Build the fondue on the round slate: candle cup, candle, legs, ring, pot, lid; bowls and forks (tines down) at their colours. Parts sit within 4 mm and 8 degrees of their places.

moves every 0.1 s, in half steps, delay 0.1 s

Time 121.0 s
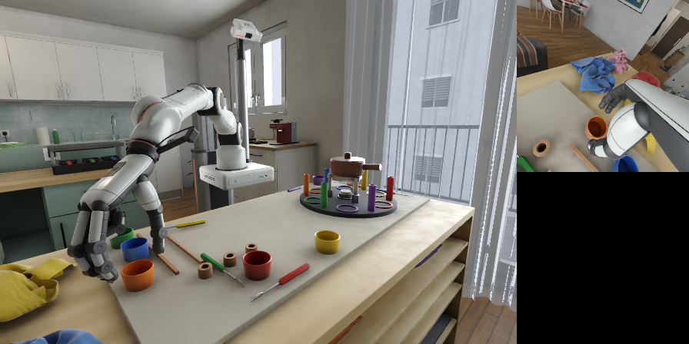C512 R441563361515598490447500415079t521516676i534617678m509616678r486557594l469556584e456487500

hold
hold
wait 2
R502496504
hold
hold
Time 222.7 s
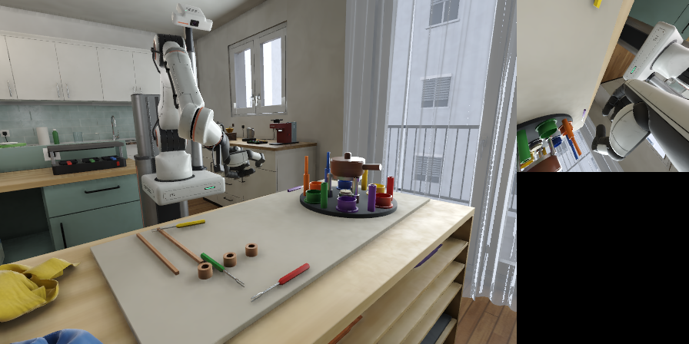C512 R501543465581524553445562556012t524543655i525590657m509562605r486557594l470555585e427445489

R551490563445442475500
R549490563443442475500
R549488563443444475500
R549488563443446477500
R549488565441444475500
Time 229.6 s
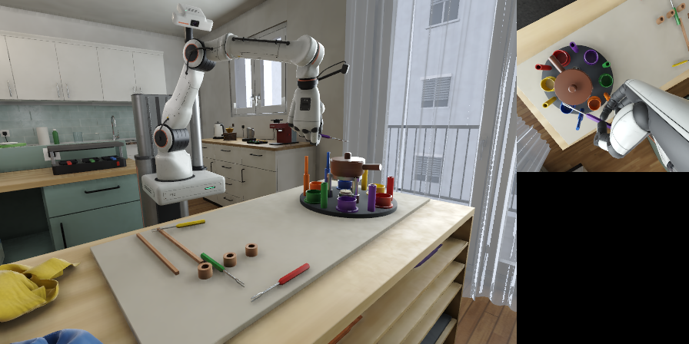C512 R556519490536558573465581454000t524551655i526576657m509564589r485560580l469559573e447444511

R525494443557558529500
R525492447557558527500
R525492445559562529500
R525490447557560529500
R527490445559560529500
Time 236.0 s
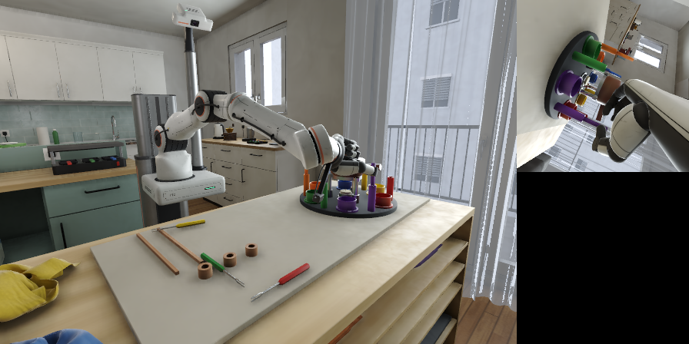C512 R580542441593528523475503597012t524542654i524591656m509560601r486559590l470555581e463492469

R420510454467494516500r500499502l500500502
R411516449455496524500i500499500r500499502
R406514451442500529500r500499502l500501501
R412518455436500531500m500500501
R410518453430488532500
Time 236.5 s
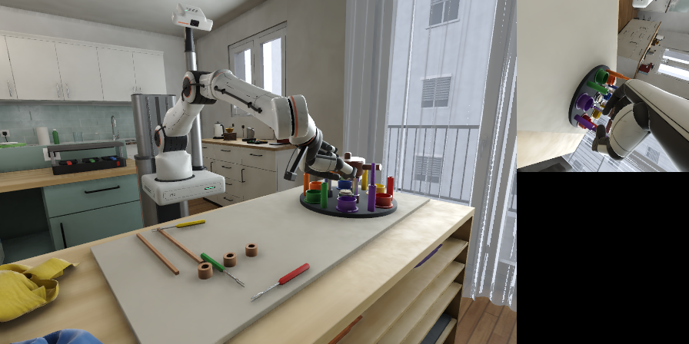C512 R559546428586549512470531590013t524542654i524592657m508562605r486558593l470555584e454475471

R407520449428476534500
R407520445430466536500
R409520445432460538500
R411522445436454543500
R411522447440450543500
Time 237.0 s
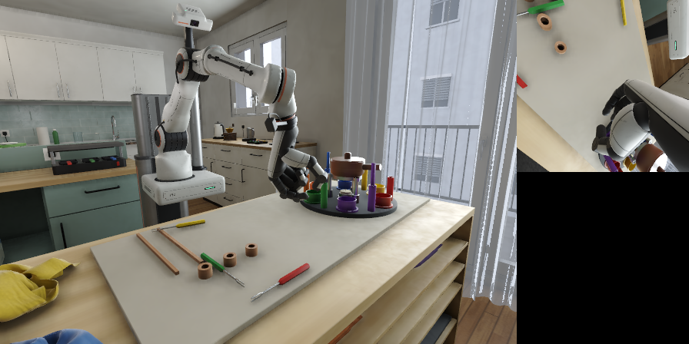C512 R533553414569571490440565547013t524542654i524591657m509561605r486557594l470556584e447457484

R411524445444448543500
R407524443448444545500
R405524441456444546500
R403526439463444546500
R405528439478448545500
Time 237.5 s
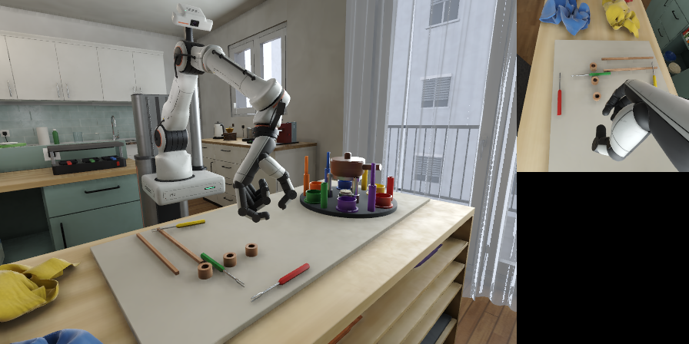C512 R508560398546587481412542478013t524542654i524591657m509561605r486557594l470556584e443450492

R407528437488452543500
R413526441490462536500
R417528449487472525500
R430524460485482517500
R445520471485488509500
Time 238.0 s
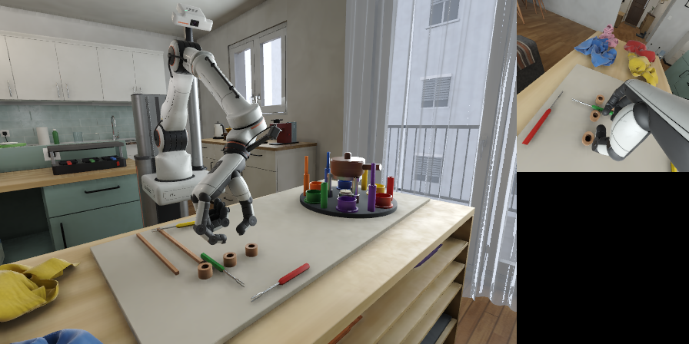C512 R483568383523596483421509440013t524542654i524591657m509561605r486557594l470556584e439451487

R463516480490494505500
R475514487494498504500
R488508493496500502500
hold
R498498502498500500500
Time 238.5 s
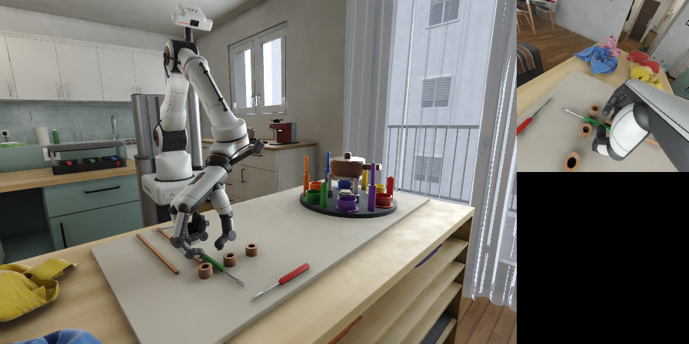C512 R473573377519596478425500434013t524542654i524591657m509561605r486557594l470556584e437451485

hold
hold
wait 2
R500500500
hold
hold
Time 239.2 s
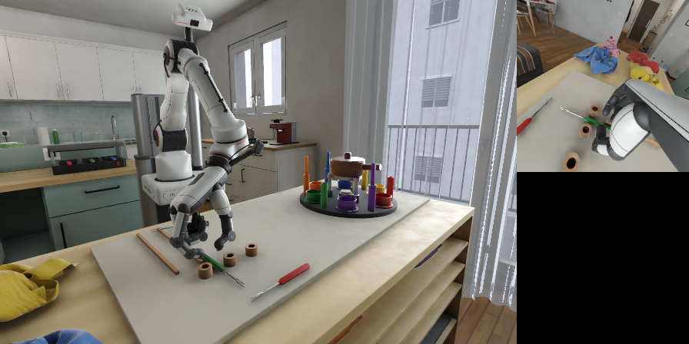C512 R473573377519595477425500434013t524542654i524591657m509561605r486557594l470556584e437451485

hold
R502504498t500502500i500497500
R506512494500498500500t501505500i501495500
R506518496i501495500
R502516498t500503500i500494500
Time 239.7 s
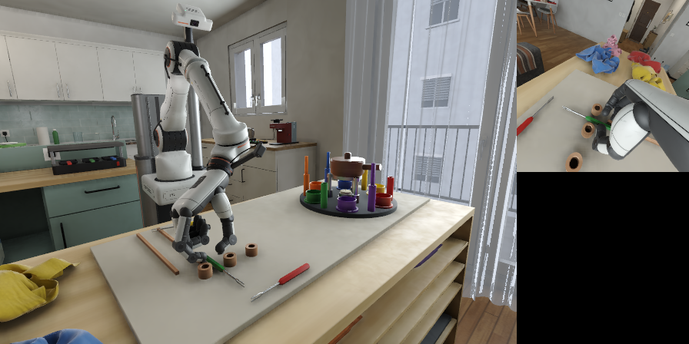C512 R475575376519595478425500433008t524545654i525588657m509561605r486557594l470556584e438452484

R500512500t500502500i500495500
R500508500t500502500i501494500
Rt500502500i501494499
Rt500503500i501494499
Rt500504500i500494500
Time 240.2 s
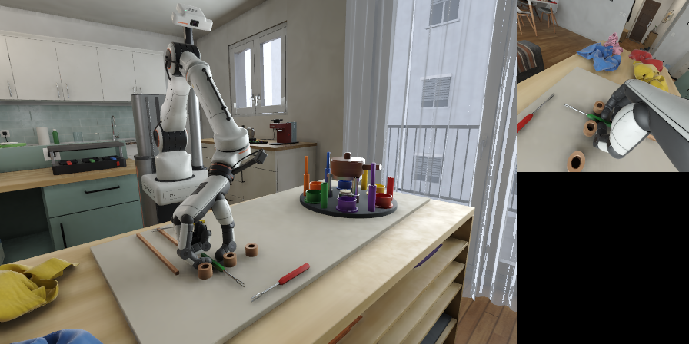C512 R475578376520595477425500433001t524549655i526581657m509561605r486557594l470556584e439454483

Rt500504500i500495500
Rt500504500i500495500
Rt500500499i500498499
Rt501502498i501496497m500501499r500500499l500500499
Rt501504497i501494496m500500496r500500496l501500496
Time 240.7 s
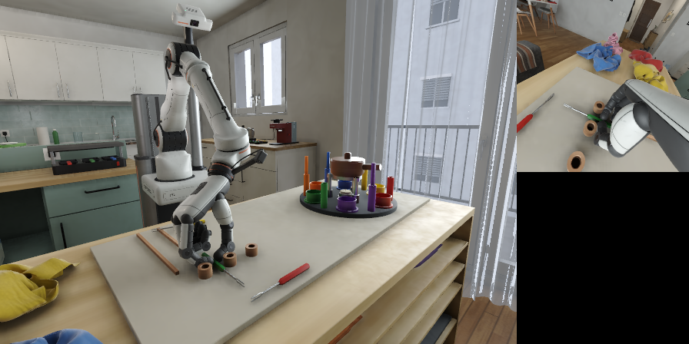C512 R475578376520595477425500433000t524552655i526577658m509561605r486557594l470556584e439454483

Rt501506497m500500495l501501496
Rm500500495r500500496l501501496
R498496500i501494497m500500495r500500496l501501496
R498480500502500498500m500500496r500500496
R502460502504502498500m500500496r500501496l500501497
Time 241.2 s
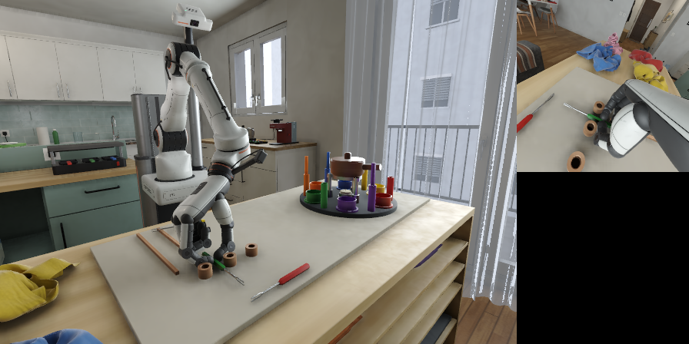C512 R475577376520595478425500433000t525552654i526576657m509562598r486557587l470557578e439454483

R513446515510510497500m500500496r499501496l500501497
R528442530518516495500t500505498i501495498m500500496r499501496l500501497
R550440547530524494500m500500496r499501496l500501497
R567440562540532492500t500506498m500501497
R572448568547536488500t501506497i501494497m500501497r500502498l500501498
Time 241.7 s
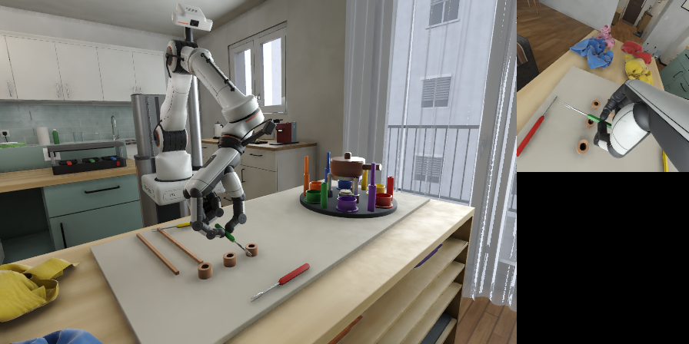C512 R483563384522597490416514447000t524552655i526576657m509562591r486558581l469559574e439451486

R572454568551538487500m500502498
R569458566555540487500r500502499
R567462566555540485500
R565464564555540485500
R561466563555540485500
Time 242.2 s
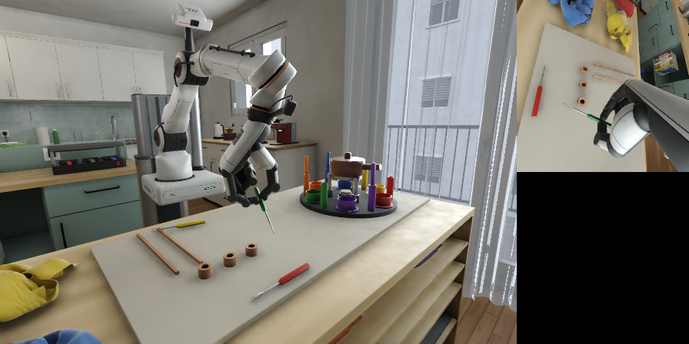C512 R502551403536591522408538493000t525552655i526576657m509564589r486561580l469559572e447462478

R561468563557542483500
R562466567559544483500
R564464570559546483500
R564466572557544483500
R560466571555542483500
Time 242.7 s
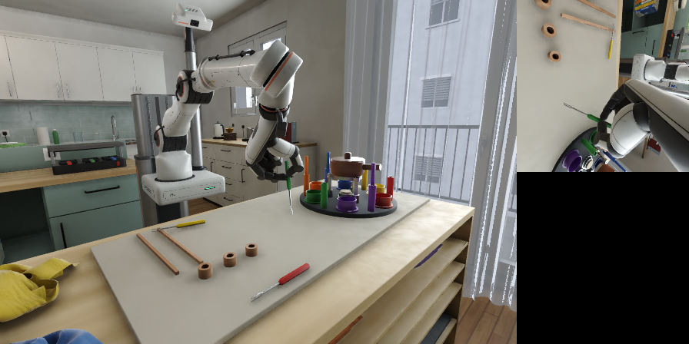C512 R522540421561567542422540549000t525552655i526576657m509564589r486561580l469559572e451478467

R560468573553540485500
R560466573551538487500
R562466573547536486500
R562466573541532488500
R558470569535528490500
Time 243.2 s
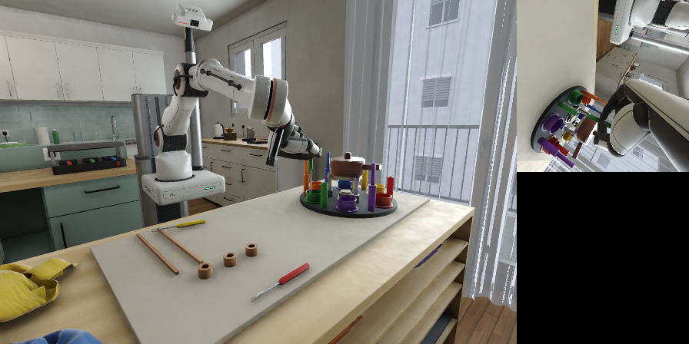C512 R541530441583539540451517585000t525552655i526576657m509564589r486561580l469559572e448472470

R549478559526520493500
R538488546518514495500
R526496531510508497500
R513502521
R503502510502502498500
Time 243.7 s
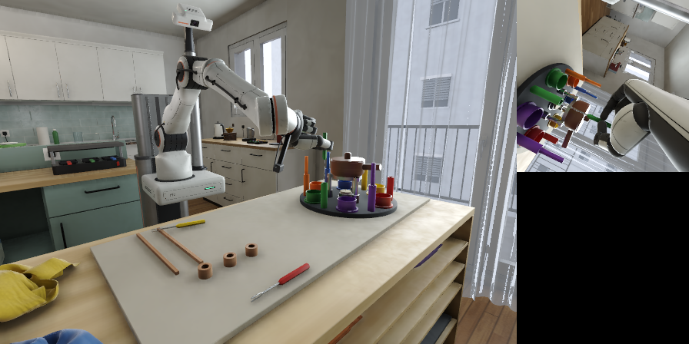C512 R553525453590528534464503593000t525552655i526576657m509564589r486561580l469559572e449465476

Rt500505498i501496498
Rt500503499i500498499m500500502r500500501l501499501
Rm500499503r500499502l501499502
R498500502m500499504r500499503l501499503
R498506502m500499504l501499503
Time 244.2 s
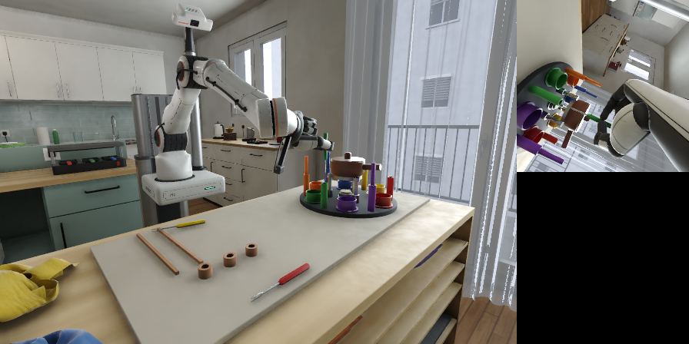C512 R553526453590527533465503593000t524552655i526576657m509563591r486560581l469559573e449465477

R496508502
R496510500
R496510500
R498510502m500500501r500500501
R498506502
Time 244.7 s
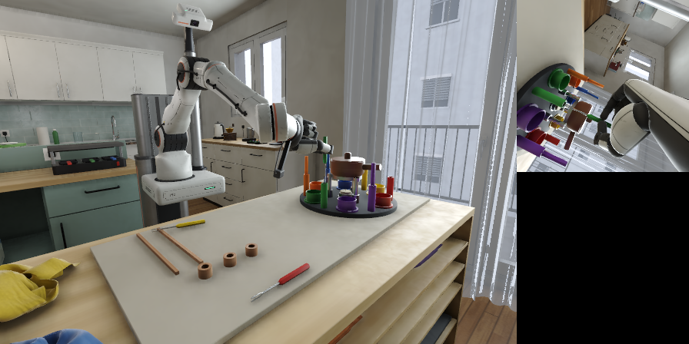C512 R553529453590527534464503593000t524552655i526577657m509562594r486560583l470558576e450466476

hold
R498500500500500502500
hold
hold
R496516502
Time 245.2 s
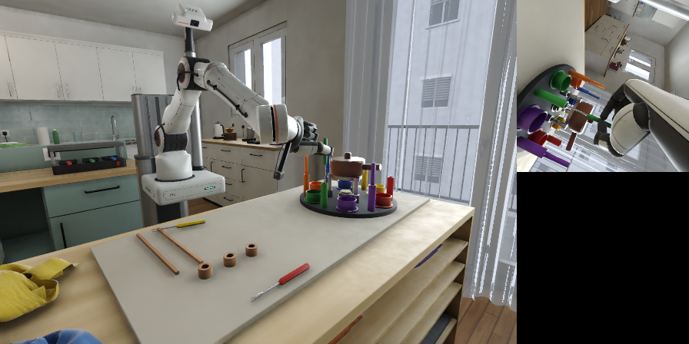C512 R553530453590528534464502593000t524552655i526577657m509562595r486559584l470558576e450466476

R496538502
R498552500
R498550500
R498544502
R498534502
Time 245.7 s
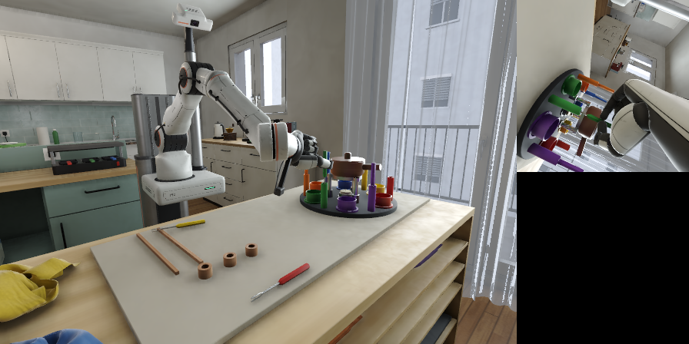C512 R553541453590528534464502593000t524552655i526577657m509562595r486559584l470558576e452470474

R498524500t500503498
R496518500
R496516500
R498514502
hold
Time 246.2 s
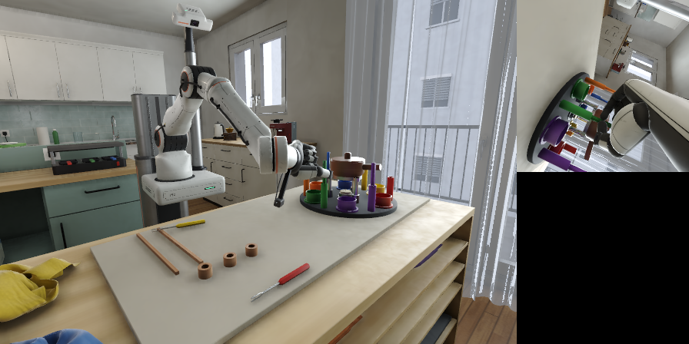C512 R553548453590528534464502593000t524552654i526577657m509562595r486559584l470558576e453473472

R498500502
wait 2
R498496500t500502499i500498499
Rt500501500i500499500
Rt500499500i500501500
Rt500498500i500502500
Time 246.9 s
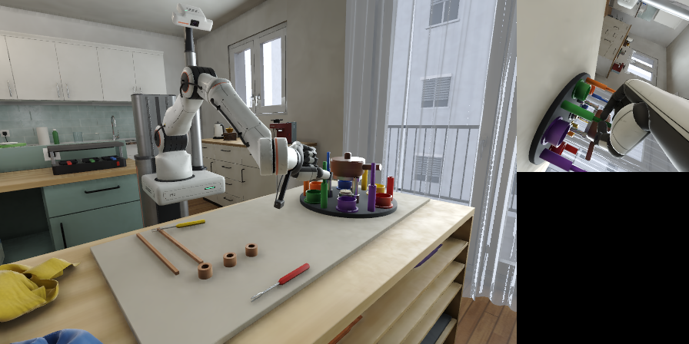C512 R553548453590528534464502593000t524552655i526577657m509562595r486559584l470558576e453474472

Rt500498500i500502500
R496494500t500496500i499505500m500500502r500499502l500500501
R484488497500502500500t500492500i498511499m500498505r500499503l500499502
R470480492500504500500t500491500i498511499m500499507r499501505l500499502
R461474486498506498500t500495500m499500507r499501505l500499502
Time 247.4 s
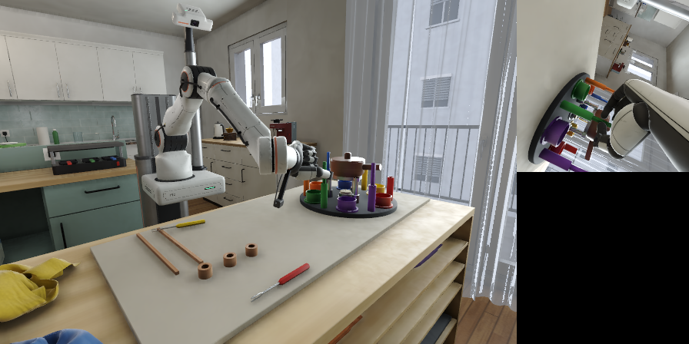C512 R552547453590528533465502594004t524547655i525583657m509562597r486559586l469557577e452473472

R459474480494506496500t500499500m500500503r500500503l500500502
R456484470483504489500i500501500m500501503r500499502l500500502
R448494455465502478500r500499502l501500502
R447504441450496469500r500499502l501500502
R450510431436492467500r500499502l501500502
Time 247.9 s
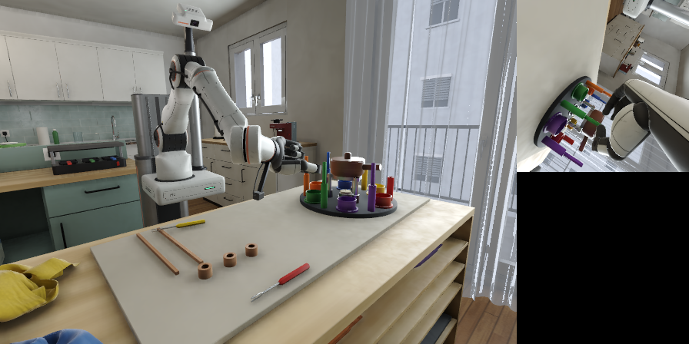C512 R541543445594523525470519594013t524542655i525591657m509562604r486559591l469556580e443464474

R456516426428486466500l500500502
R466518428426482466500r500499501l500500502
R474520432425478470500
R476518433423474474500l501499501
R481516435425470478500l501499501
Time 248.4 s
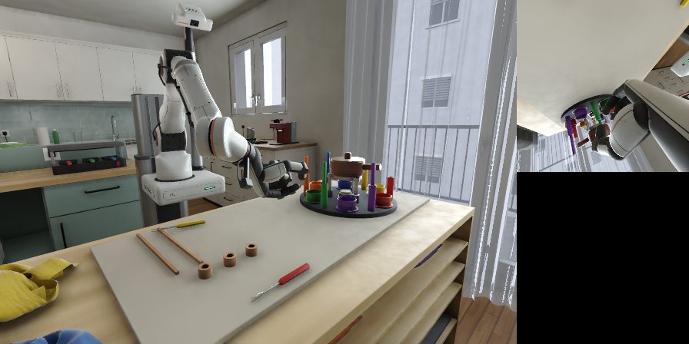C512 R530547426595509530475579556013t524542655i525591657m509562605r486557594l469556583e436461472

R483516437425468480500
R487516439427466482500
R489514441427462486500
R491514443428462490500
R491512441426460490500
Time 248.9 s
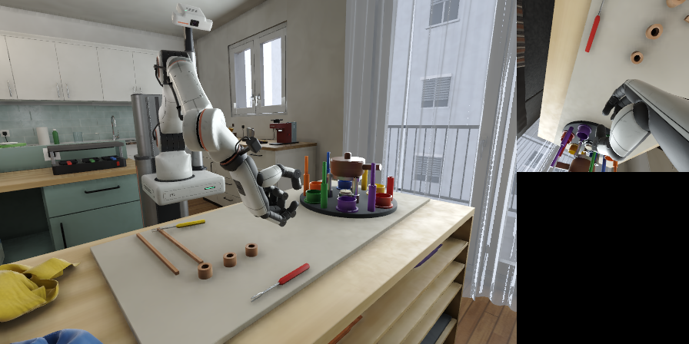C512 R525552410583520552486598485013t524542655i525591657m509562605r486557594l470555584e435462470

R493512442426458494500
R493512444428456498500
R495510446430454502500
R495512448430454504500
R495514446432452506500
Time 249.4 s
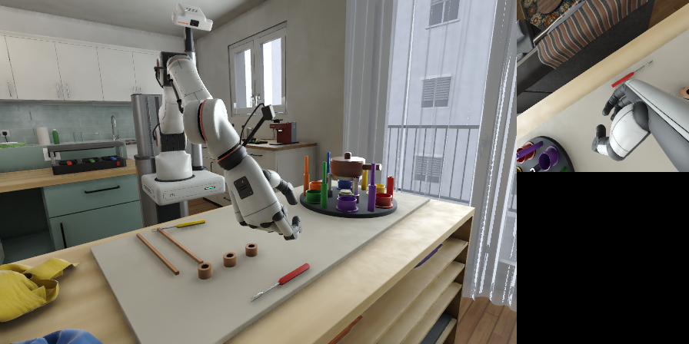C512 R521558395559555559511567427013t524542655i525591657m509562605r486557594l470555584e435464469

R495516446433452510500
R493520442433450514500
R493522442435452517500
R493524442441458517500
R493524446449462517500
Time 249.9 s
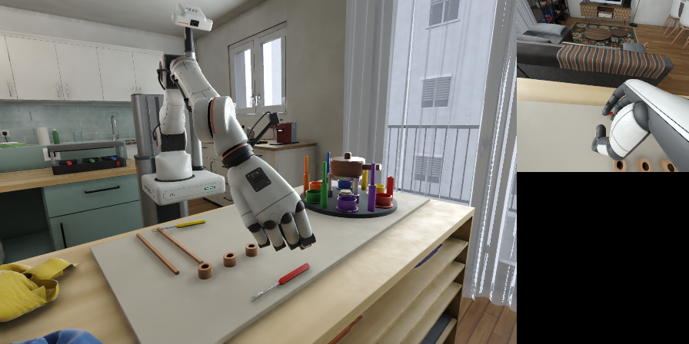C512 R517565377527590534546519414013t524542655i525591657m509562605r486557594l470555584e438466468

R492524454461470516500
R494522462471480512500
R495520472482490507500
R497514482490496501500
R497508490
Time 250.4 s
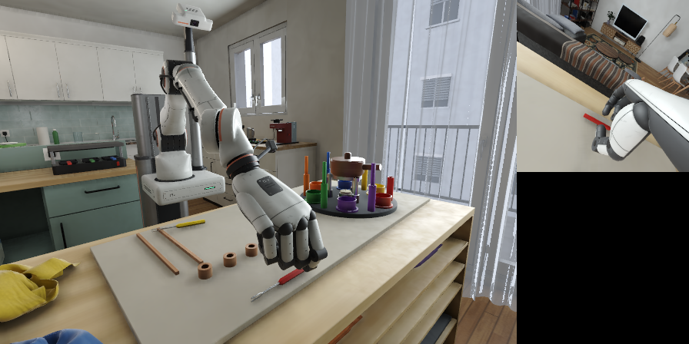C512 R514572363508599508566501425013t524542655i525591657m509562605r486557594l470555584e440471466

R498500498498500500500
hold
hold
hold
hold
R500506502500502500500t500505500i500495500
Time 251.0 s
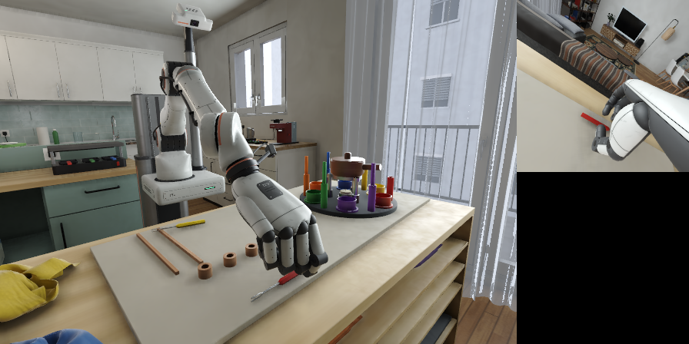C512 R514573362508600506566499425013t524542655i525591657m509562605r486557594l470555584e440472465

R498514502500504500500
R498518502i500495500
R498516502t500502500i501495500
R500512502t500502500i501495500
R500510502t500502500i501495500
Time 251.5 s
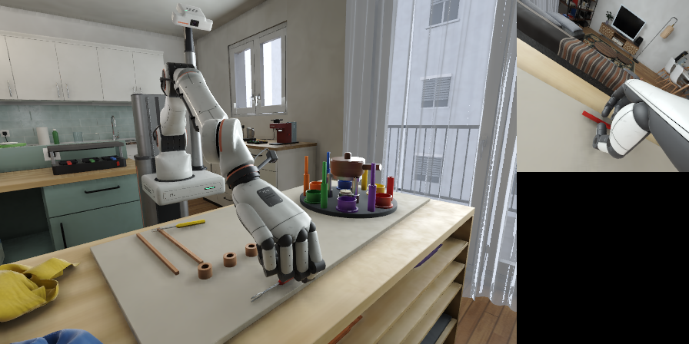C512 R514576362508600506565499424005t524547655i525586657m509562605r486557594l470555584e440473465

Rt500503500i500495500
R498500502t500504500i500495500
Rt500504500i500494500
Rt500504500i501494500
Rt500499500i500499499
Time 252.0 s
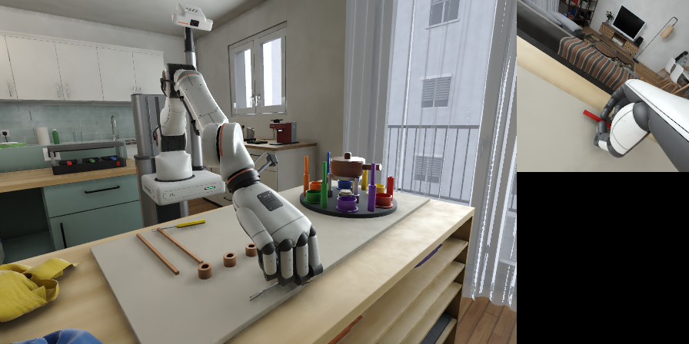C512 R514578362508600506565499424000t524552655i526578657m509562605r486557594l470555584e441473464

Rt501502498i501498497r500500499
Rt501504497i501496496m500500496r500500496l500501497
Ri501497498l501501496
Ri500496498m500500495r500500496
Rt500505498i500495498m500500495r500500496l501501497
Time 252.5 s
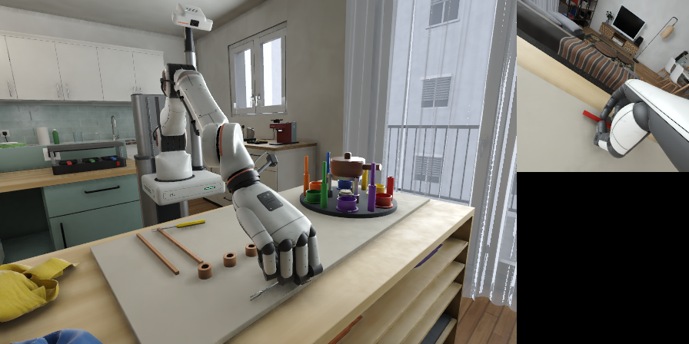C512 R514578362508600506565499424000t525552654i527577656m509562602r486557591l470556582e440473464

R498496502r500500496l501501497
R498480502t501506498i501494498m500500496r500501496l501501497
R500466506500496500500m500500496r500501496l500501497
R505466528500484500500
R507478554500472500500m500500496r500501496l500501497
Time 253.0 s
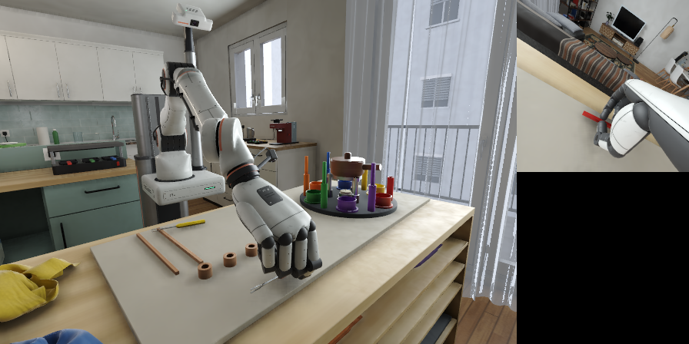C512 R514574362508600506566499425000t524552655i526577657m509562595r486558585l470558577e440472465

R512490579500456500500m500500496l500501497
R513496591502444498500
R513502593502440498500m500502498r499502498l500501498
R513506587502444500500
R512512575504456500500
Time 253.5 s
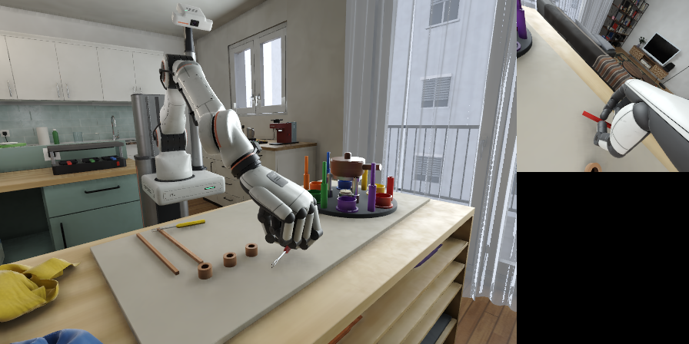C512 R517572382505600507590499457000t524552655i526577657m510563590r486559581l469559573e439465470

R509518561504468500500
R502520538504482498500
R501522522504492498500
R499514510502496500500t501507497r500501499
hold
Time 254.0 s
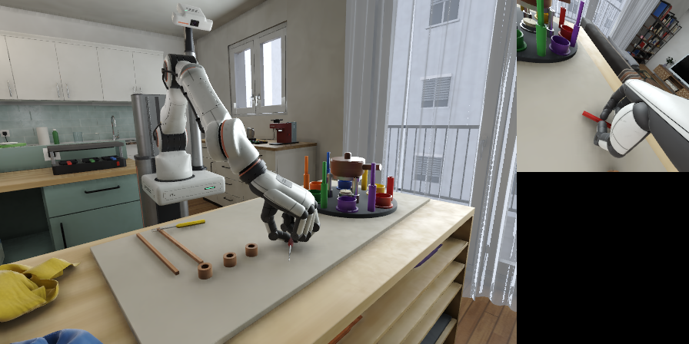C512 R519577396502600509598499482000t524552655i526577657m510564589r486560580l469560572e440465470

hold
hold
Rt501505498i501495498
Rt500502499i500498499
R498496500t500499500i500501500
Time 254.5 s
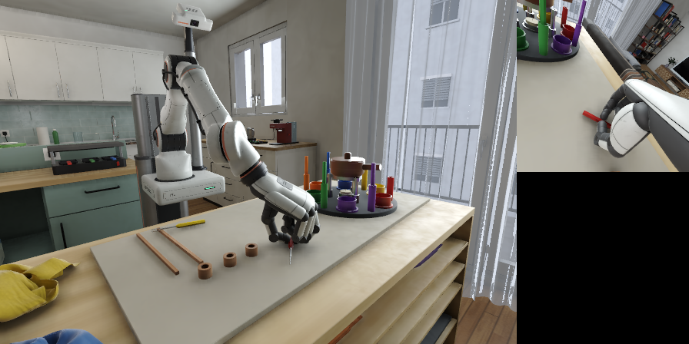C512 R519578396502600509599500483000t524552655i526577657m510564589r486561579l469560572e440466470

hold
Rt500498500i500502500
R500496502t500497500i500503500
R500482502500502500500t500495500i499506500m500499502r500499501l500499501
R498464502500506498500t500490500i498512499m500499507r500500505l501498505
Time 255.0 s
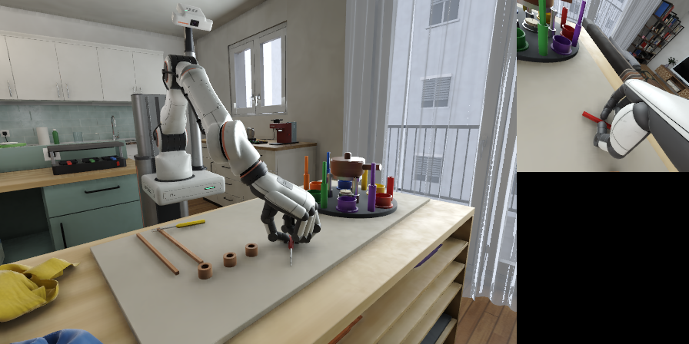C512 R519577396502600510598500483002t524549655i526580657m510564589r486561579l469560572e440466470

R496450502500522498500t500493500m499497510r500498505l500498504
R496444502500540496500t500497500m499498511r500497509l501497508
R498440504498556494500m499500508r500499506l500500505
R496440504498564494500m500500503r500500505l500501504
R496448504498558496500m500501503r500500503l501500502
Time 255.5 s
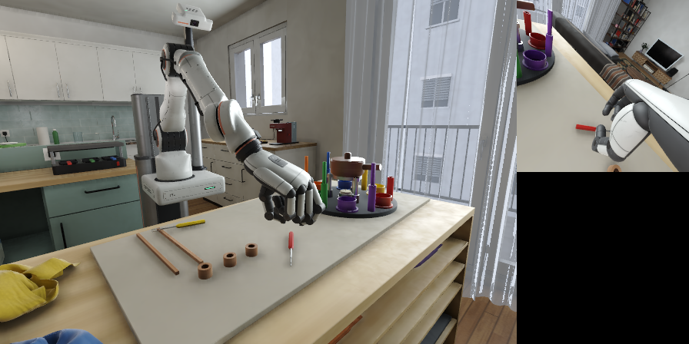C512 R519564396509599508587496450013t524542655i524591657m509562603r486558589l469557581e436455479

R496460502498550498500m500500502r500500503l501500502
R498468502498542498500r500500503
R500472504498536498500i500499500m500500501r500499502l500499502
R498478504498530498500
R498480502498528500500
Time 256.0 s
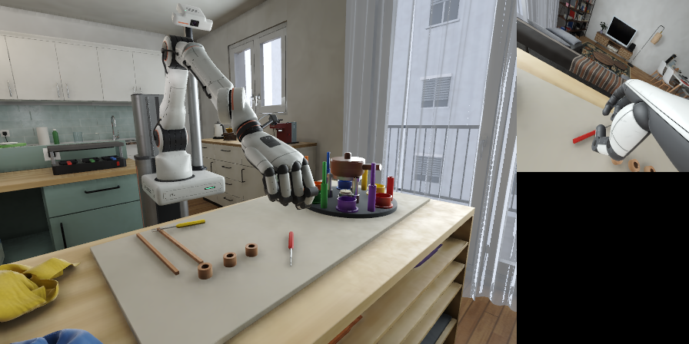C512 R519554397516599502558493419013t524543655i524591657m509561605r486557593l469556584e434446492

R498482502498526500500l501499501
R500482502498524500500
R498484502500524500500
R498482502500526498500
R498480504498528498500
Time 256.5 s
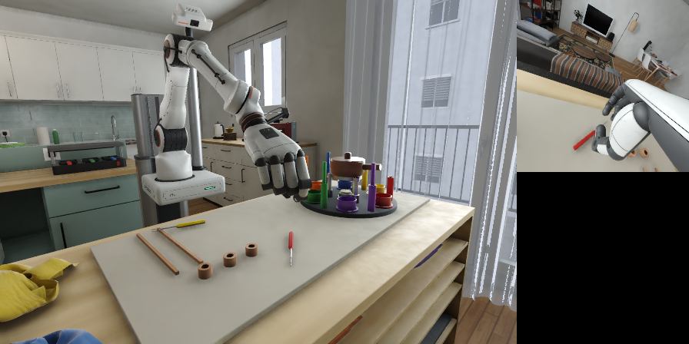C512 R519550397518598498537491408013t524543655i524591657m509561605r486557594l470555585e433443497

R498478504498532498500
R498474502500540498500
R498466502500552496500
R500464504498562496500
R500476508498566496500
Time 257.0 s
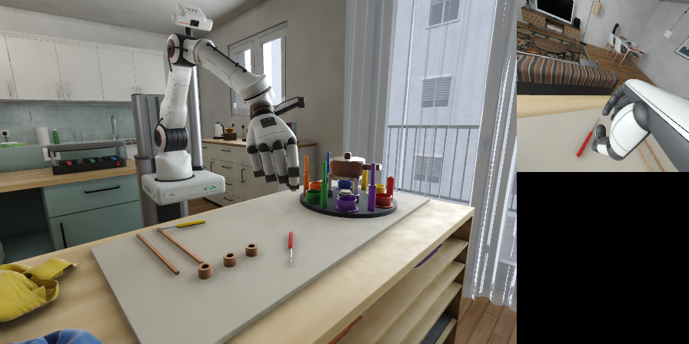C512 R519542397520597491499490400013t524543655i524591657m509561605r486557594l470555585e435442502

R499496510498572496500
R502524508498578496500
R502546506500584494500
R502560506500588494500
R502562506500588494500
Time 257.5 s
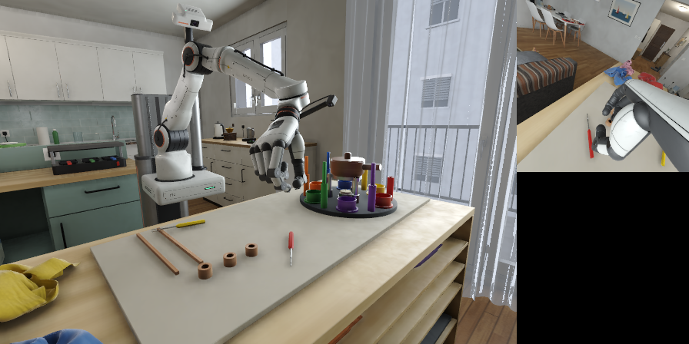C512 R519546397515596476434492426012t524543655i524591657m509561605r486557594l470555585e449449499

R502564506500584494500
R502562506500578494500
R502560506502570494500
R500558504502562494500
R498558502502554494500
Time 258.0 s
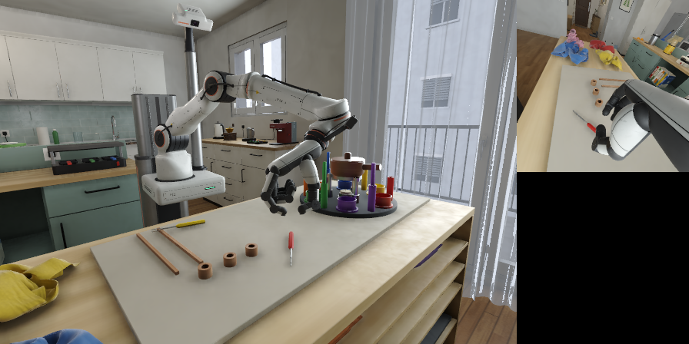C512 R520561398501595469401497488012t524543655i524591657m509561605r486557594l470555585e469476486

R500554502502544494500
R500542502502528496500
R498532502500514498500
R498516504
hold
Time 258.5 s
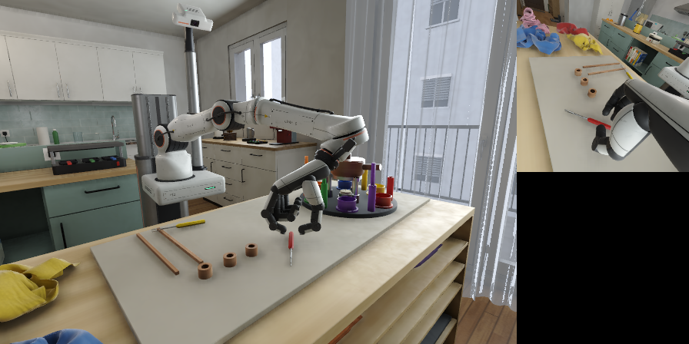C512 R520573398495595470402500518012t524543655i524591657m509561605r486557594l470555585e475500479

R498498502502500498500
hold
hold
R494506500500496500500t500502500i500497500
R492514500500494500500t500505500i501495500
